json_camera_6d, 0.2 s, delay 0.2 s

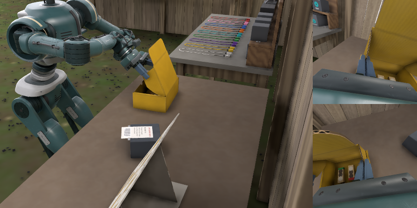R -42 -123 1467, 68 72 15, -29 45 -84, 2. L 15 -192 1656, 95 30 -11, -24 44 -86, 2. Base. Camera 747, 1 -88 -47
{"right": {"position": [-0.042, -0.123, 1.467], "rotation": [0.672, -0.531, -0.515, -0.291, 0.450, -0.844], "gripper": 0.002}, "left": {"position": [0.015, -0.192, 1.656], "rotation": [0.211, -0.844, -0.493, -0.240, 0.444, -0.863], "gripper": 0.002}, "base": [0.000, 0.000, 0.000]}

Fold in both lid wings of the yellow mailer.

{"right": {"position": [-0.058, -0.108, 1.480], "rotation": [0.521, -0.654, -0.549, -0.294, 0.467, -0.834], "gripper": 0.020}, "left": {"position": [0.006, -0.174, 1.668], "rotation": [0.028, -0.883, -0.469, -0.235, 0.451, -0.861], "gripper": 0.000}, "base": [0.000, 0.000, 0.000]}
